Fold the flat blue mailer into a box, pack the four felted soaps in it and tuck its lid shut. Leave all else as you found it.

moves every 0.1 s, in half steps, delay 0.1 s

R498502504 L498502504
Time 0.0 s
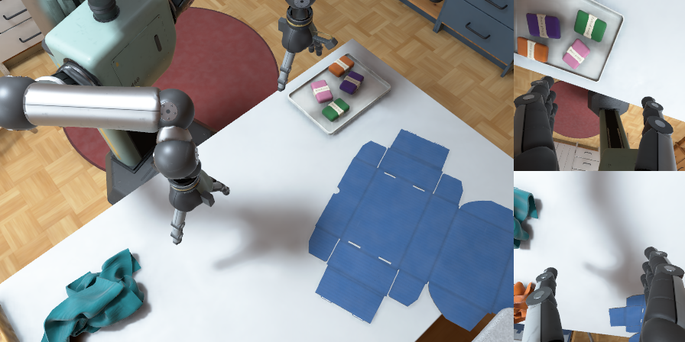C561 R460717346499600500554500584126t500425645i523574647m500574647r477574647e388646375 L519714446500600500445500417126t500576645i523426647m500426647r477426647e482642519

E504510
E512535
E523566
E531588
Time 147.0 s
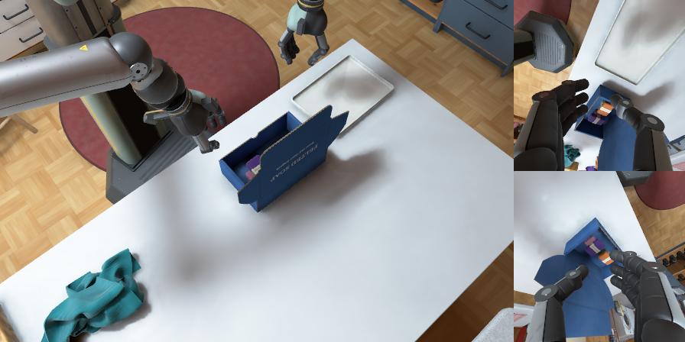C561 R468696383529594516489486598032t500475645i523524646m500524646r477524647e383608344 L521705446492599489590502456032t500526645i523476646m500476647r477476647e522612529

hold
hold
hold
hold
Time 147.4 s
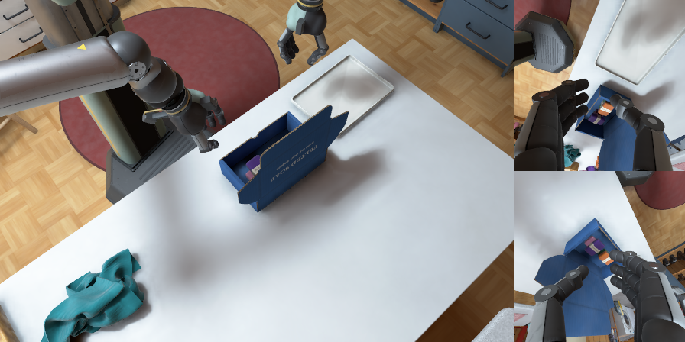C561 R469696384529594516489486598032t500475645i523524646m500524646r477524647e384607344 L521705446492599489590502456032t500526645i523476646m500476647r477476647e522612529

hold
R500500497 L500498497
R518496471496496498500 L519490465494498502500
R536492442492492496500 L537480429489496506500
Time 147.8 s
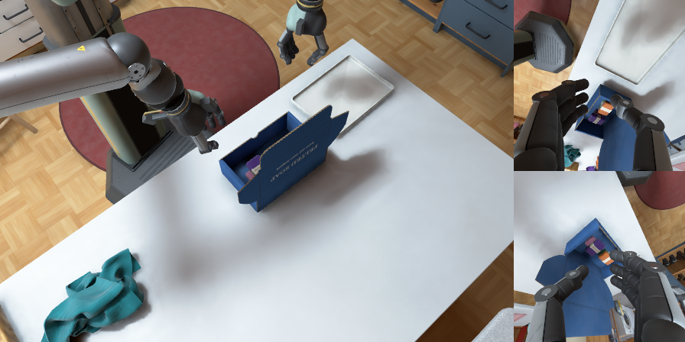C561 R468696383529594516489486598032t500475645i523524646m500524646r477524647e383608344 L521705445492599489590502456032t500526645i523476646m500476647r477476647e522612529

R546492425490492497500 L546476412488496507500
R545494420490492497500 L547476409489496506500
R543492424490492497500 L546476412489496506500
R539490433492492496500e530494510 L545474413486498505500
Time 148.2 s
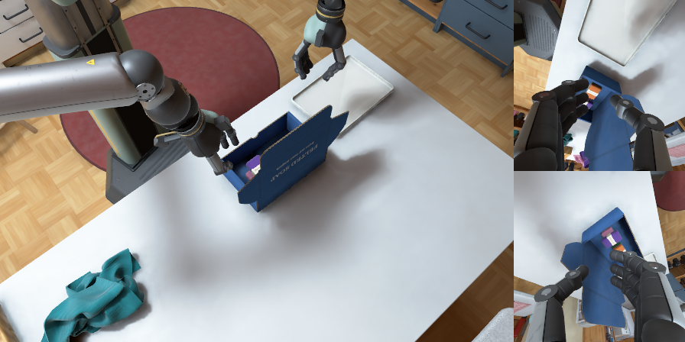C561 R478694367531594512483493598032t500475645i523524646m500524646r477524647e385606344 L531700427488597481591503459032t500526645i523476646m500476647r477476647e522611516

R524492462e523498507 L541474416486496505500
R507496492496498498500 L537476424489496506500
L520486454
L503496490497500500500
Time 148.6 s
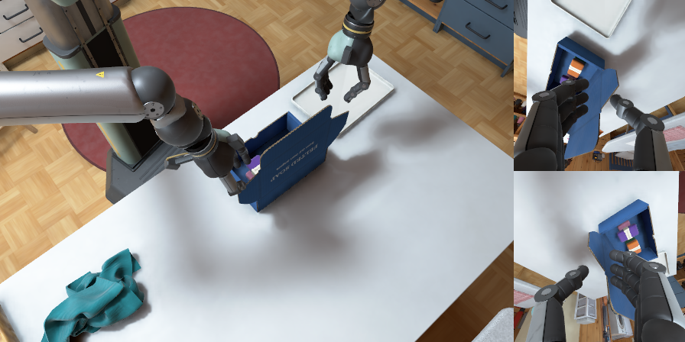C561 R483693356532594510479497598032t500475645i523524646m500524646r477524647e388604345 L540694407484595473592504461032t500526645i523476646m500476647r477476647e518610498

hold
hold
hold
R501500504
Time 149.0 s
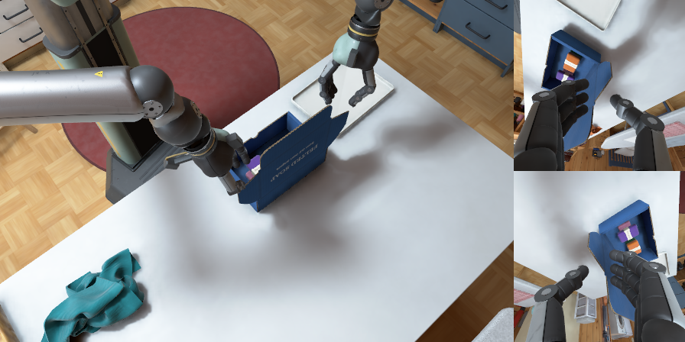C561 R483693357532594510479497598032t500475645i523524646m500524646r477524647e388604345 L542693405484594471592503461032t500526645i523476646m500476647r477476647e518610496

L495508504
hold
hold
hold
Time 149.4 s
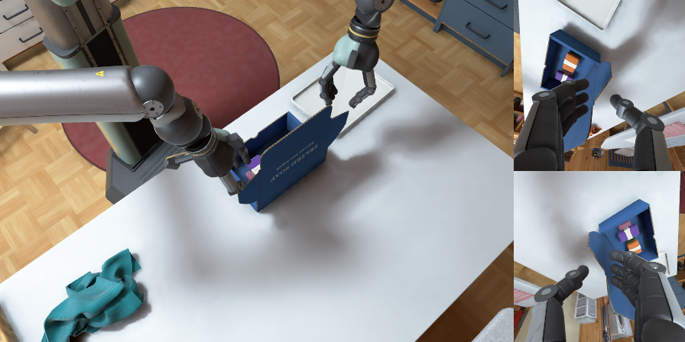C561 R483693356532594510479497598032t500475645i523524646m500524646r477524647e388604345 L542694404484595471592503461032t500526645i523476646m500476647r477476647e518610495

R507540512501500502500 L491544502
R515576516 L485580494501498502500
R515580513 L486582491
R513558510501504502500 L487560492
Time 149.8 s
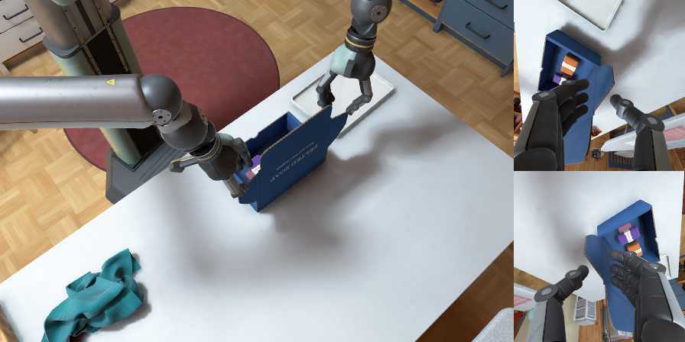C561 R485703358531594510479496598032t500475645i523524646m500524646r477524647e393611346 L540704402484595472592504461032t500526645i523476646m500476647r477476647e516617491

R504532512502512499500 L487534502500490503500
R498510511502520499500t500502500i500499500m500499500r500497499 L489512508498480504500t500498500i500501501m500503500r500503500
R497500510503528498500t500501500i500500501m500500501r500498499 L491504512498472504500t500499500i500499501m500501500r500501500
R497498510503532498500t500505499i500498500m500498500r500497499 L491504512498468504500t500495499i500502500m500503499r500503499
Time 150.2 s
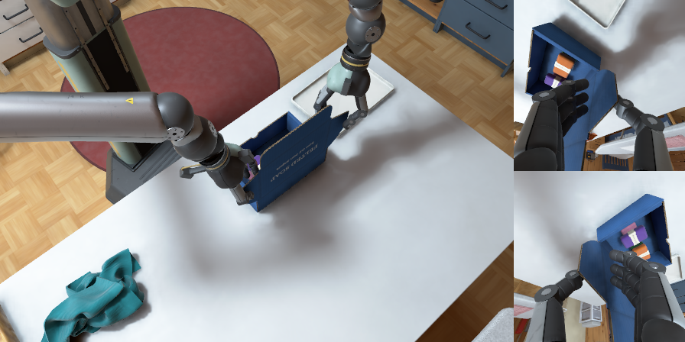C561 R487709359532594509487495599031t500475645i523524646m500524646r477524647e393614347 L540710400485594470595505468032t500525645i523476646m500476647r477476647e517620492

R497502510506532501500t500501500i500499500m500499500r500499500 L492504509502466506500t500499500m500502500r500502500
R498500511507532502500i500496500m500496500r500497501 L492502509505468506500t500498499m500502499r500502499
R497500512508534504500t500503499i500498499m500498499r500499500e514510505 L487500510506468508500t500494498i500504499m500504499r500504499
R493498518509534506500t500508498i500496499m500496499r500497499 L484500512504466509500t500490497i500505499m500505499r500507498
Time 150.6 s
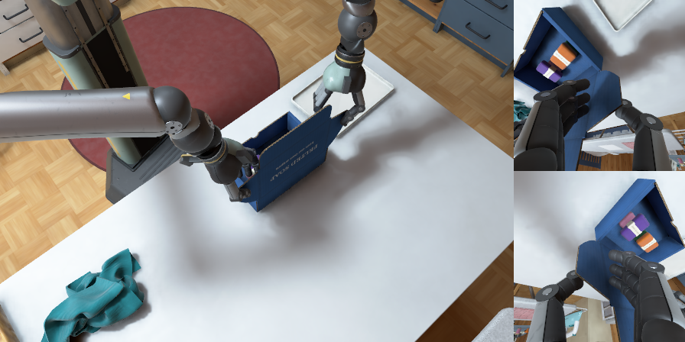C561 R487709360534594504515491598028t500476645i523522647m500522647r477521647e393616346 L538710401490594468599509495027t500523645i523477646m500479646r477477647e518623497

R495498519509532506500t500510497i500496499m500497499r500496498 L484500512504466509500t500487496i500506498m500506498r500508498
R497498520508532504500t500511497i500496499m500497499r500495498 L486500511506468508500t500487495i500505498m500505498r500509497
R499498518508534504500t500511496m500497499r500494498 L483500508506468508500i500504499m500504499
R501500517508534504500t500510496i500497499m500496499r500493498 L482500506506466508500t500488496i500504500m500504500r500509498
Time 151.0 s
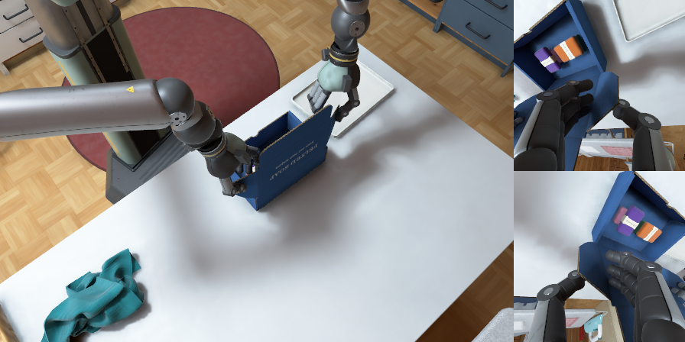C561 R486708363531595502539485591020t500480644i523517645m500519645r477521646e395617347 L536709402492595470597515521014t500517643i523483644m500485644r477480646e518625498

R502500519508534504500t500511495i500497499 L484500505505466506500t500490497e484500447
R503500520508534504500 L482500503505466506500i500503499m500503499r500506499
R505498519508534504500t500511496i500496499m500496499r500493499 L484500502505466506500t500492497i500504499m500504499r500506499
R506498518506534505500t500509497 L481502502505468506500t500492497r500506499
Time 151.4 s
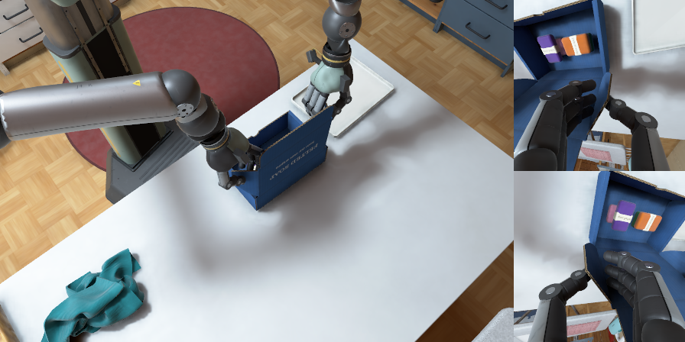C561 R486709365529596500561482577012t500486642i523515645m500515645r477516645e398619348 L533709402495596472587518546005t500512641i523487644m500488644r477486645e518625498

R506500518505534504500i500497499m500496499e524510512 L483502501505468506500i500503500m500503500
R506500518507534502500t500508498i500497500m500497500r500495499e520508510 L486502501504466505500t500493498i500502500m500502500r500505499
R508500517507534502500i500497500m500497500 L486502501504466505500t500493498i500502500m500502500r500505499
R507500515505532504500t500507498i500497500r500495499 L484502499503468508500i500502500m500503500
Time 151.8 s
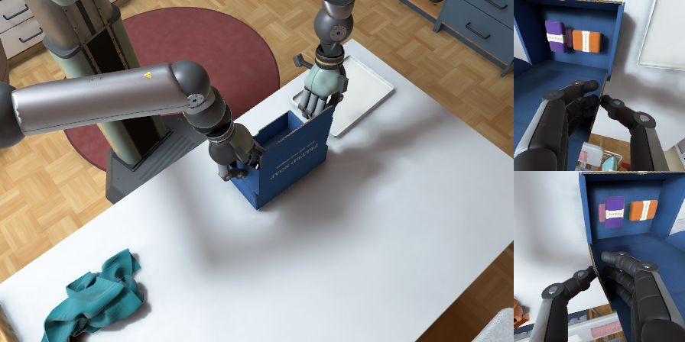C561 R487709368526596498579480558004t500490641i523511644m500511644r477513645e402619350 L531710402498597474572519567000t500509641i523490644m500491644r477489645e517627496

R504498509504520502500t500507498i500497500m500497500r500494499 L490500500501480504500t500494498
R499500508499506498500t500507497i500497500 L494502505t500493497r500504499
R489504516488500491500t500508497m500497500r500494499 L491506514490500490500i500501500m500503499
R482510526481500485500i500497500m500497499 L484510525479500483500t500492497i500502500m500505498r500506498
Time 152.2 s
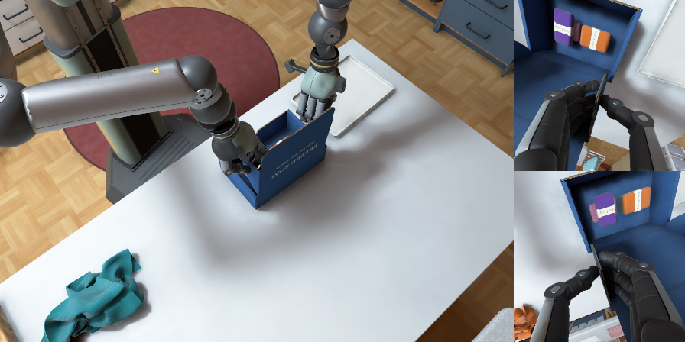C561 R488709369525597496585480548000t500492641i523508644m500510644r477512645e403620351 L529710401499597475563520575000t500508642i523492644m500491645r477490645e517628496

R479514531475500481500t500508497m500496499r500493498 L479516531475500481500
R479518531474500479500m500495499 L479520531474500479500i500502500m500506498
R479522531474502479500t500508497i500497499r500492498 L477524530474500479500t500492497i500503499r500507498
R477528530475502481500 L477530530475500481500
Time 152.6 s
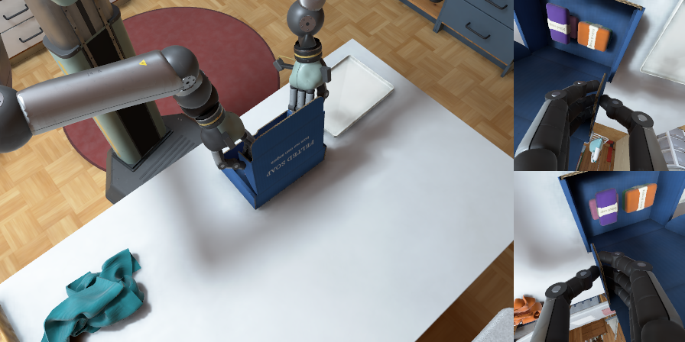C561 R485711373539590480582476552000t500493642i523507645m500509645r477511645e400623350 L526712405513590459567523571000t500508642i523492644m500491645r477490645e519634513

R477532530475500481500t500509496m500495498e492530503 L479534529475500481500m500506498
R479538531475500481500r500492497e492536503 L479540529475500481500t500491496m500507498
R479544531477500483500i500496499m500494498 L481548527475500481500
R480546530478502484500 L482550526478500481500
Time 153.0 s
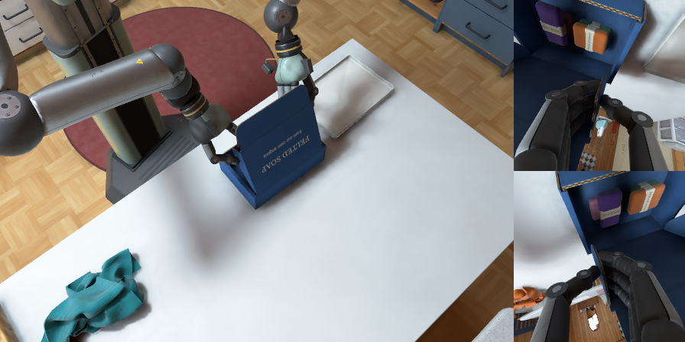C561 R480716380554576463577473558000t500493642i523508645m500509645r477510646e402632352 L521717411527576441571526566000t500508642i523492644m500492645r477491645e516643533

R487532520486502491500 L491538517486500488500
R493516508496502498500
hold
hold
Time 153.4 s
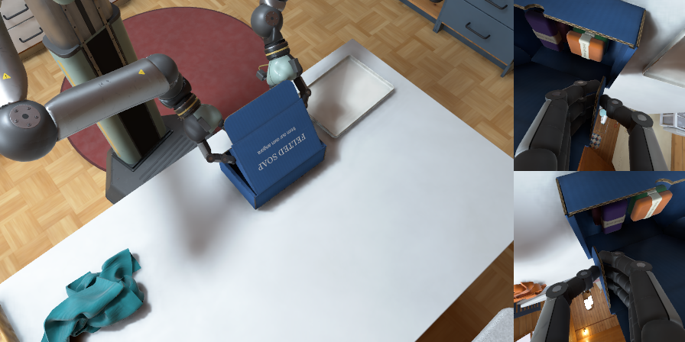C561 R478721382559568457575473560000t500493642i523507645m500509645r477511645e401637354 L519721414532568434573527563000t500508642i523492644m500492646r477491645e514646537

L502510503
Lt500492497i500503499
L502512503t500495498i500502500m500506497r500504499
L502514503t500497499i500501500m500504498r500503499
L504514505t500499500m500501500r500501500
